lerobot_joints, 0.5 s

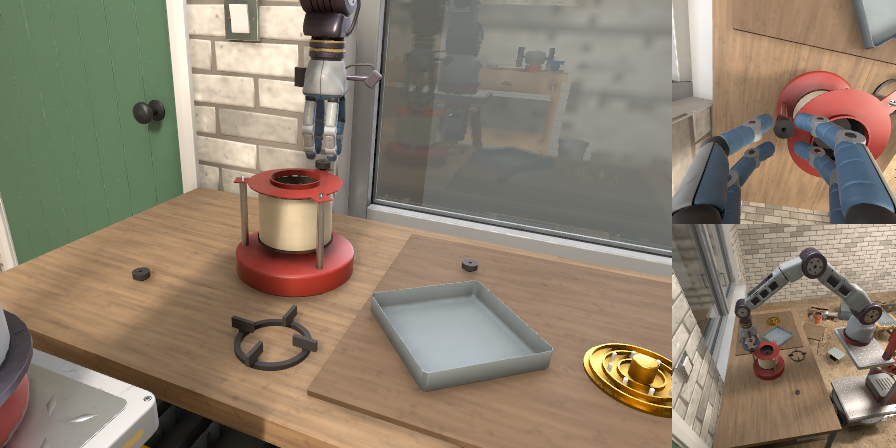R joints 1 45 81 0 55 167, 871 -11 199, 0 0 -100, -98 -20 0, 23, tips 18 -19 147, 18 20 147, -18 20 147, -18 -19 147. Torso joints 522. Camera 119 -330 402, 86 33 -39, 38 -93 4
{"j1.pos": 1.0, "j2.pos": 44.6, "j3.pos": 81.0, "j4.pos": 0.1, "j5.pos": 54.6, "j6.pos": 167.1, "grip.pos": 18, "thumb_x.pos": 18.2, "thumb_y.pos": -19.2, "thumb_z.pos": 146.6, "index_x.pos": 18.4, "index_y.pos": 19.6, "index_z.pos": 146.8, "middle_x.pos": -18.4, "middle_y.pos": 19.6, "middle_z.pos": 146.8, "ring_x.pos": -18.4, "ring_y.pos": -19.1, "ring_z.pos": 146.7, "t1.pos": 522.2}

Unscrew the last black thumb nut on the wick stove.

{"j1.pos": 0.9, "j2.pos": 45.7, "j3.pos": 82.0, "j4.pos": 0.0, "j5.pos": 52.1, "j6.pos": 167.3, "grip.pos": 8, "thumb_x.pos": 18.2, "thumb_y.pos": -13.0, "thumb_z.pos": 146.5, "index_x.pos": 18.4, "index_y.pos": 11.6, "index_z.pos": 146.5, "middle_x.pos": -18.4, "middle_y.pos": 11.6, "middle_z.pos": 146.5, "ring_x.pos": -18.4, "ring_y.pos": -11.1, "ring_z.pos": 146.5, "t1.pos": 522.3}
